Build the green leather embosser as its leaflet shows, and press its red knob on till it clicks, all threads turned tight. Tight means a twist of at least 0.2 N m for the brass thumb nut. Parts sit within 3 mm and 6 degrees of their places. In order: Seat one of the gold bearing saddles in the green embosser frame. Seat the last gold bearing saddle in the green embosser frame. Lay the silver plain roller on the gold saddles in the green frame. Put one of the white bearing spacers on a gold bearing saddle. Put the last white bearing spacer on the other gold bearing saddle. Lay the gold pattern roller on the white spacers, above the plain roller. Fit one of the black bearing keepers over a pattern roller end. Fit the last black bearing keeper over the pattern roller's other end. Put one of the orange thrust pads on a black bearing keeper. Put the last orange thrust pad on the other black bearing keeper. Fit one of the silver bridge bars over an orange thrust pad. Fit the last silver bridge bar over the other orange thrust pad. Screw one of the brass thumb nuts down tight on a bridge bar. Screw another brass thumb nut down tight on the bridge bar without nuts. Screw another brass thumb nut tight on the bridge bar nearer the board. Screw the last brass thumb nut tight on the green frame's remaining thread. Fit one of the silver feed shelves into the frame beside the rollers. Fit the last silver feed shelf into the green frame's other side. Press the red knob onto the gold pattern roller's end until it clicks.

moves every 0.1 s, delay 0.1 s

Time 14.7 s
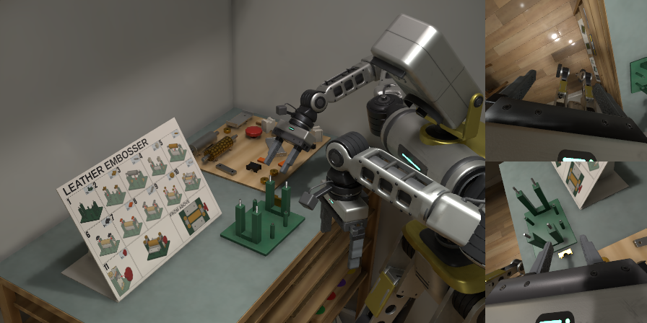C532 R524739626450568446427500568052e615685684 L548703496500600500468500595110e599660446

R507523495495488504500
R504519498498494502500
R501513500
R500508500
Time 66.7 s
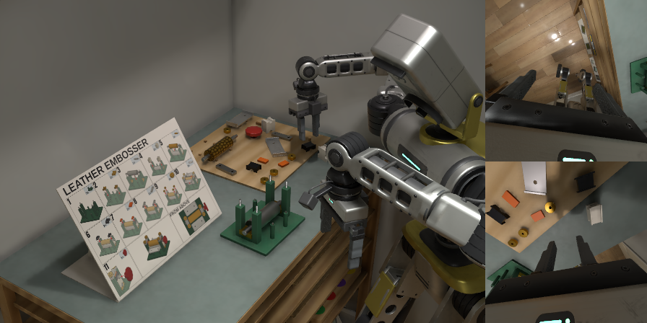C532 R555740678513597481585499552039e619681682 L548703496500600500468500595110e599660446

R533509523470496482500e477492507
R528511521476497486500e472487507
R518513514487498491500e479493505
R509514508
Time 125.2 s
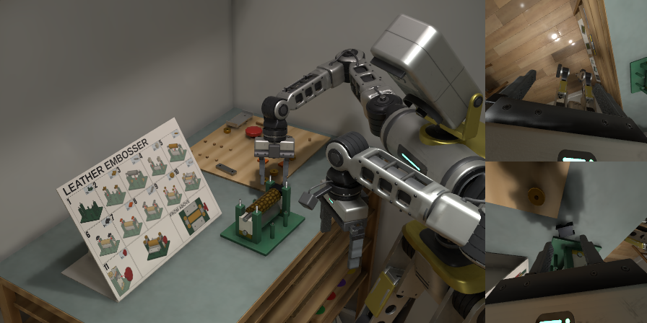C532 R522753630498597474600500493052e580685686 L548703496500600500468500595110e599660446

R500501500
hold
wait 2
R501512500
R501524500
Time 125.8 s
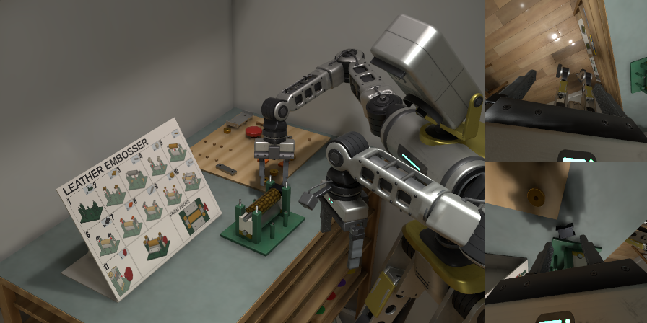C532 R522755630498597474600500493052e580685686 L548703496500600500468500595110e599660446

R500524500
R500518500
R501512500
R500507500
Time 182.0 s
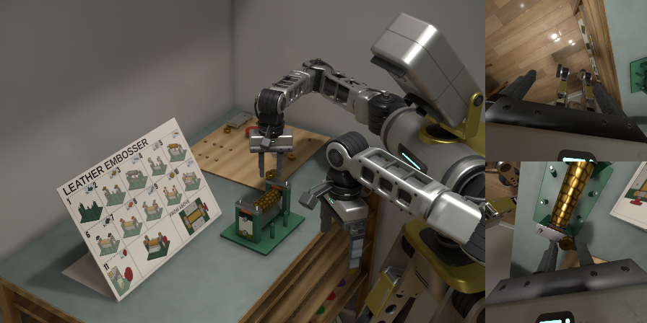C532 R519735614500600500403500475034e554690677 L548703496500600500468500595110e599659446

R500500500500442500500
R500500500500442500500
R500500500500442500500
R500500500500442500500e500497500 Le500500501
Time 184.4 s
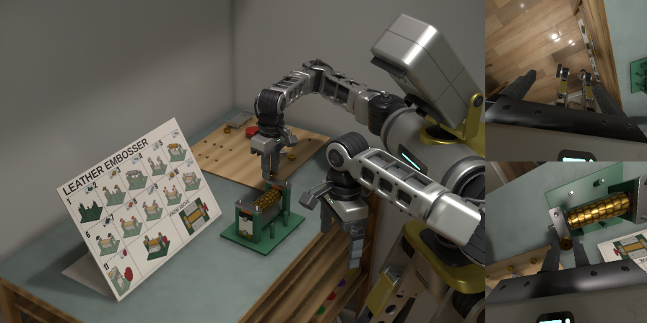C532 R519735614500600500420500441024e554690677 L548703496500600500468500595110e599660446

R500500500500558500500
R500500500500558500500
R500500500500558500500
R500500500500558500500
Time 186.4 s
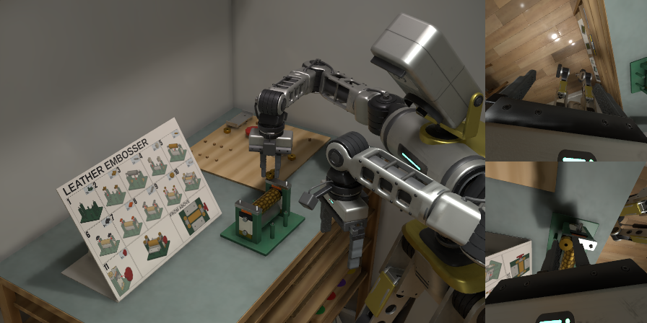C532 R519735614500600500599500484024e553690677 L548703496500600500468500595110e599659446

R500500500500500500510
hold
hold
hold
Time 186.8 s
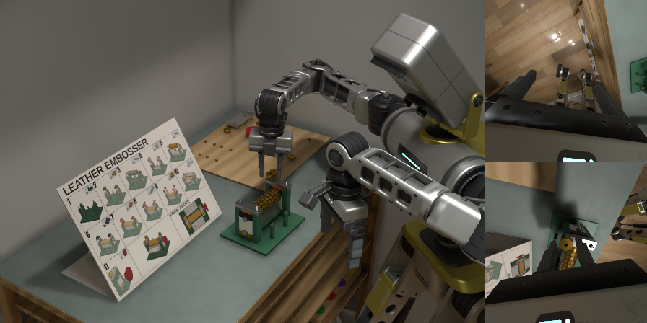C532 R519735614500600500599500484034e553690677 L548703496500600500468500595110e599659446

R500500500500487500500
R500500500500463500500
R500500500500447500500e500497500 Le501500500
R500500500500443500500
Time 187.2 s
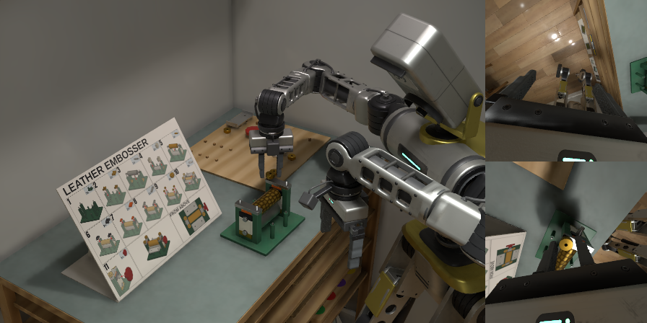C532 R519735614500600500595500531034e553689677 L548703496500600500468500595110e599659446

R500500500500442500500
R500501501500442500500
R500500500500442500500
R500500500500442500500
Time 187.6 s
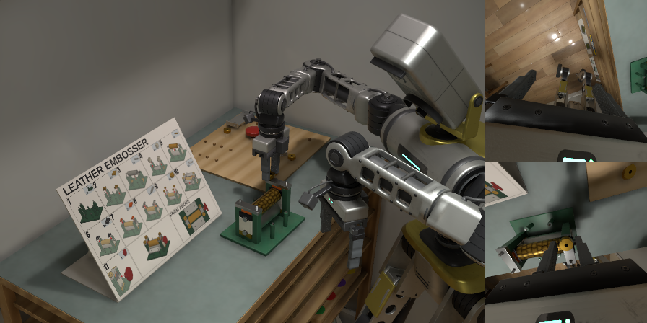C532 R519735614500600500537500593034e554689677 L548703496500600500468500595110e599659446

R500500500500442500500
R500500500500442500500
R500500500501442500500
R500500500501442500500e498498499
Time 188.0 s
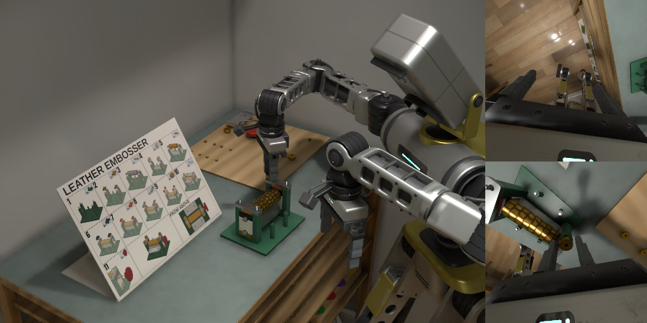C532 R519735614500600500452500588034e554690677 L548703496500600500468500595110e599659446

R500500500500442500500
R500500500500442500500
R500500500500442500500
R500500500500441500500
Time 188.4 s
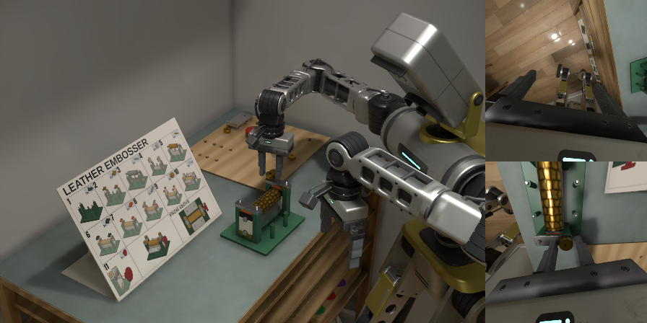C532 R519735614500600500402500519034e554690677 L548703496500600500468500595110e599659446

R500500500500442500500
R500500500500442500500
R500500500500442500500
R500500500500442500500e499497500 Le500500501
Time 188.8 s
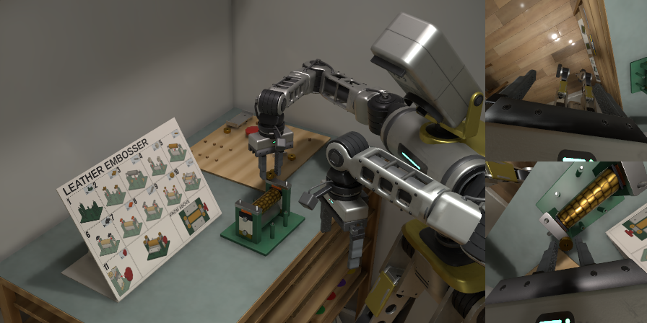C532 R519735614500600500423500436034e554690677 L548703496500600500468500595110e599659446

R500500500500442500500
R500499500500442500500
R500500500501442500500
R499500500500442500500
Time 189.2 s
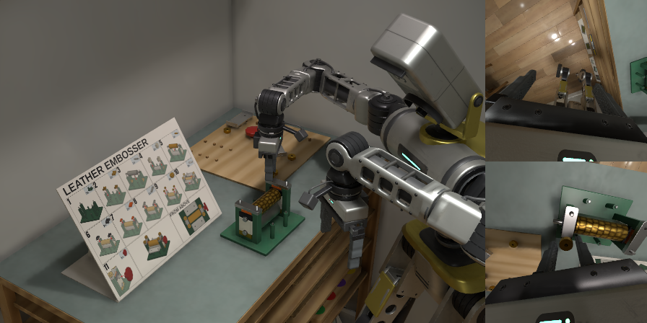C532 R519735614500600500501500400034e553690677 L548703496500600500468500595110e600659446

R500500500500442500500
R500500500500442500500
R500500500500455500500
R500500500500478500500
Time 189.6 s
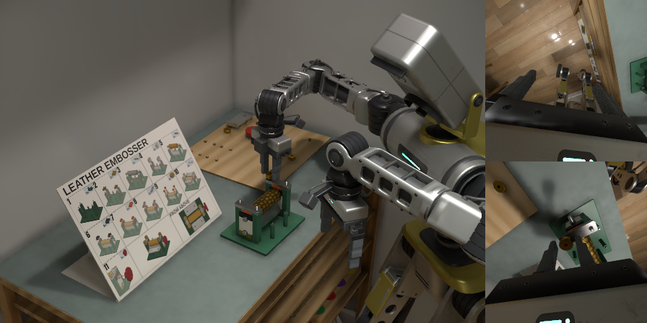C532 R519735614500600500573500431034e553690676 L548703496500600500468500595110e600659446

R500500500500494500465
hold
hold
hold
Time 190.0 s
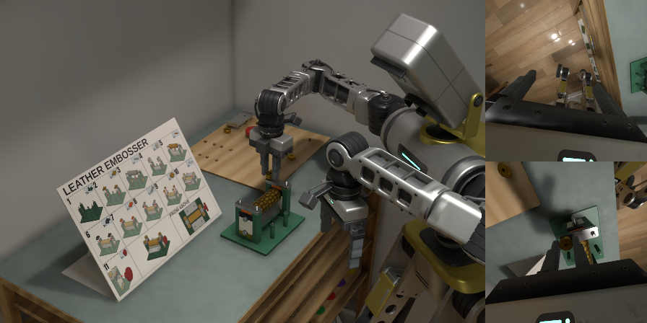C532 R519735614500600500576500435024e553690676 L548703496500600500468500595110e600659446

R500500500500514500500
R500500500500537500500
R500500500500553500500
R500500500500557500500e501497501 Le500501500
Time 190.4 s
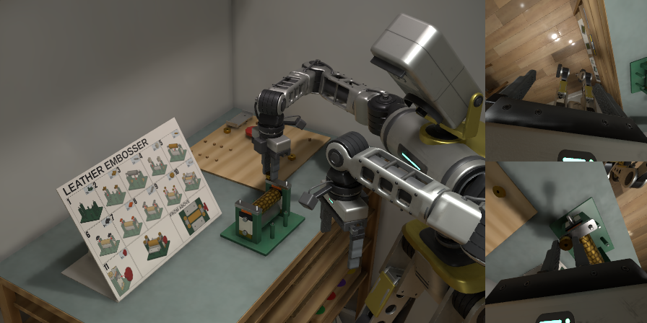C532 R519735614500600500538500407024e553690676 L548703496500600500468500595110e600659446

R500500500500558500500
R500500500500558500500
R500500500500558501500
R500500500500558501500
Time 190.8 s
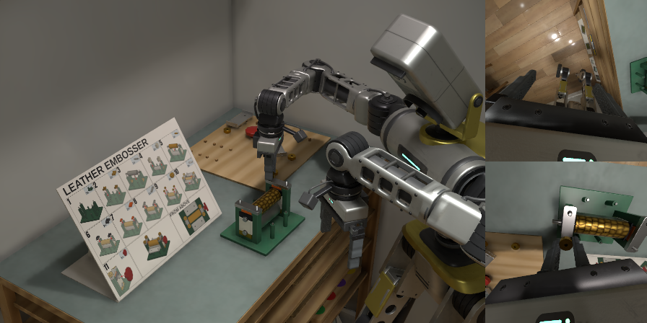C532 R519735614500600500453500412024e553690677 L548703496500600500468500595110e600659446

R500501500500558500500
R500501500500558500500
R500501500500558500500
R500501500500558500500
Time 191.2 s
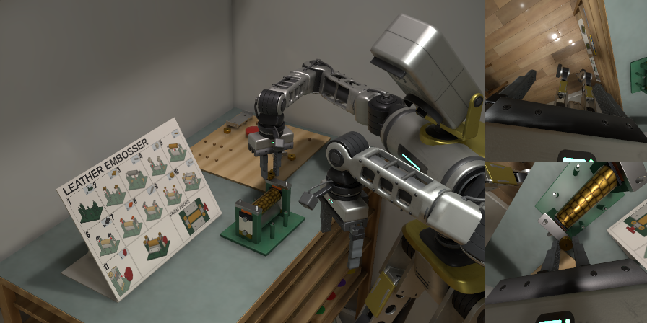C532 R519735614500600500402500480024e553690677 L548703496500600500468500595110e600659446

R500501500500558500500e500498500
R500501500500558500500 Le499502499
R500501500500558500500
R500501500500558500500
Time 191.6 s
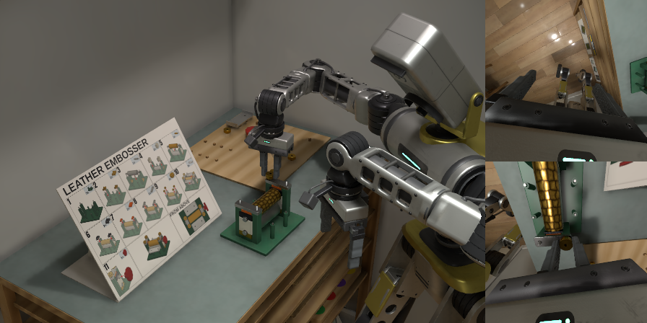C532 R519735614500600500422500562024e553690677 L548703496500600500468500595110e599660446

R500501500500558500500
R500501500500558500500e500497500 Le500500500
R500501500500559500500
R499501500501559500500
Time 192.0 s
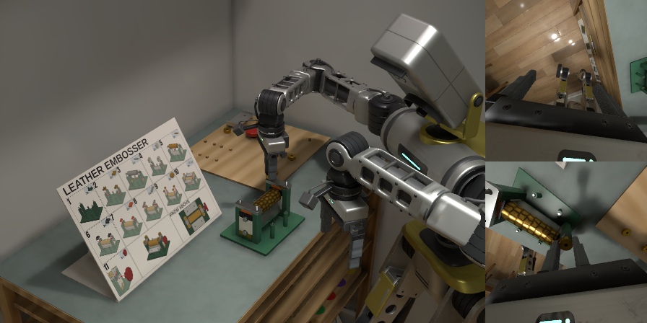C532 R519735614500600500499500600024e554689677 L548703496500600500468500595110e599660446

R500501500501558500500
R500501500500558501500
R500501500500558501500
R500501500500558500500
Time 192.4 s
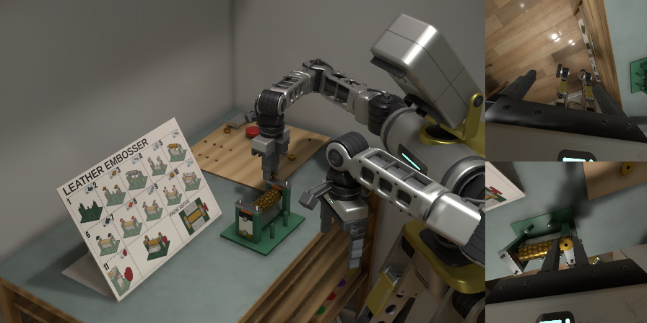C532 R519735614500600500576500565024e554690677 L548703496500600500468500595110e599660446

R500501500500558500500
R500501500500558500500
R500501500500545500500
R500501500500522500500
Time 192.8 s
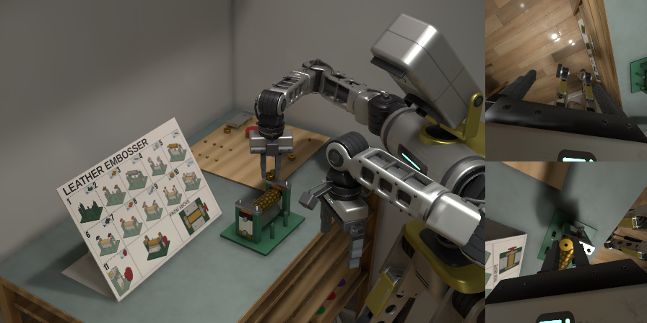C532 R519735614500600500599500490024e553690677 L548703496500600500468500595110e599660446

hold
hold
R500501500500499500510
hold
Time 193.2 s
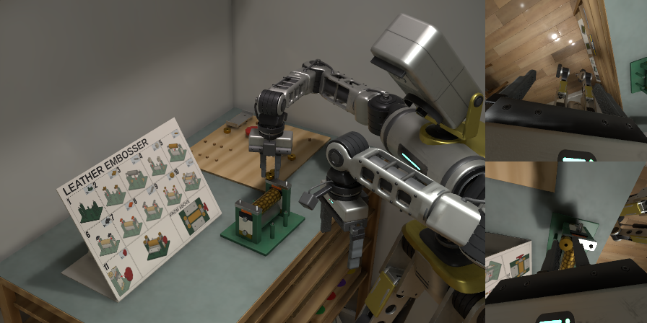C532 R519735614500600500599500485032e553690677 L548703496500600500468500595110e599660446

hold
hold
R500499500500496500500
R500499500500476500500e501496500 Le500500500
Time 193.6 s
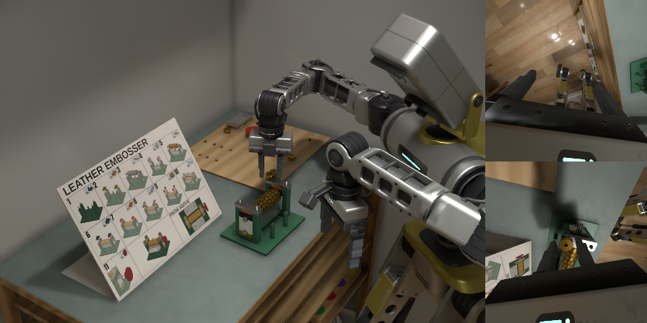C532 R519736614500600500599500488034e553690677 L548703496500600500468500595110e599660446

R500500500500454500500
R500500500500444500500
R500500500500442500500
R500500500500441500500
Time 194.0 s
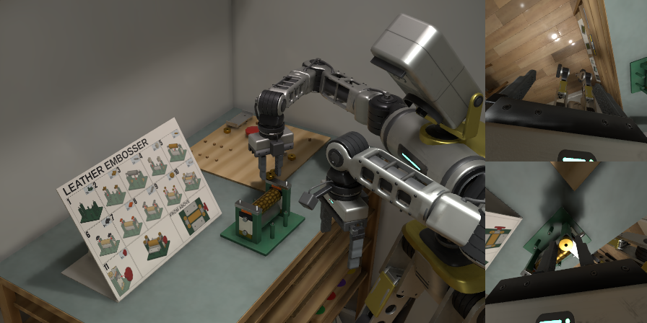C532 R519735614500600500580500560034e553689677 L548703496500600500468500595110e599660446

R500500500500441500500
R500500500500442500500
R500500500500442500500
R500500501500442500500
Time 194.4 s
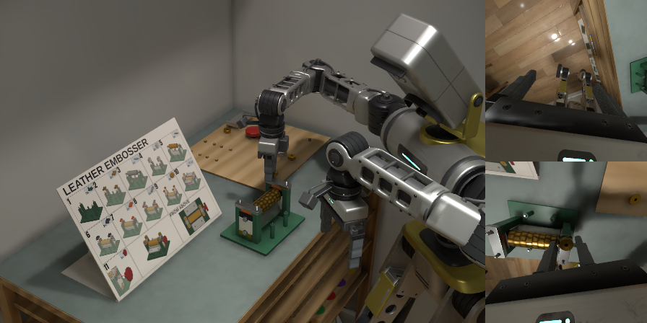C532 R519735614500600500503500600034e554690677 L548703496500600500468500595110e599660446

R500500500500442500500
R500500500500442500500e499498500
R500500500501442500500
R500500500501442500500
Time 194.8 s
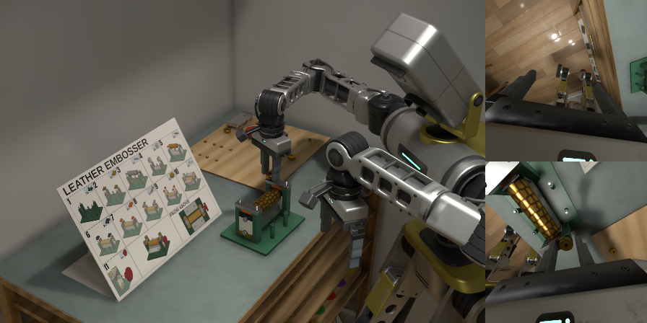C532 R519735614500600500425500566034e554689677 L548703496500600500468500595110e599659446

R500501500500442499500
R500500500500442500500
R500500500500442500500
R500500500500442500500
